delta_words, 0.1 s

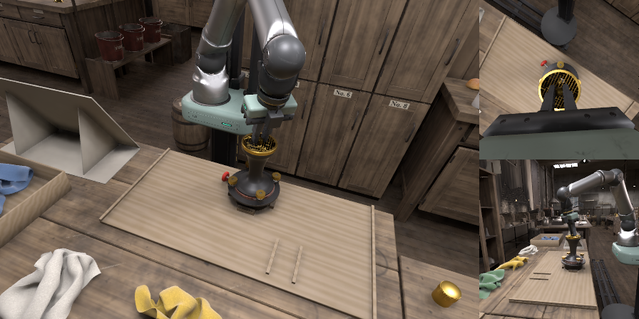R 75 388 582, -8 97 25, 95 0 31, 15. Camera 610, 4 62 78, 100 -6 0

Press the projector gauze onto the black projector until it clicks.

R right 1 down 7 tipaway 0 close 15
